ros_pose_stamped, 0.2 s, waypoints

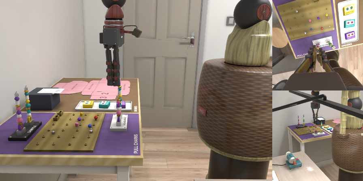R 550 -7 175, 0 0 -100, -41 -91 0, 9. Base. Camera 661 808 368, -22 -94 -27, -97 22 1
pose: {position: {x: 0.5496, y: -0.0067, z: 0.1748}, orientation: {x: 0.978, y: -0.208, z: 0.001, w: 0.001}}
gripper: {position: 0.0092}
base: {forward: 0.0000, left: 0.0000, turn_left: 0.000}

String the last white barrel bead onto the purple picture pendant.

pose: {position: {x: 0.5419, y: -0.0043, z: 0.1746}, orientation: {x: 0.980, y: -0.198, z: -0.002, w: 0.001}}
gripper: {position: 0.0067}
base: {forward: 0.0002, left: 0.0001, turn_left: 0.000}
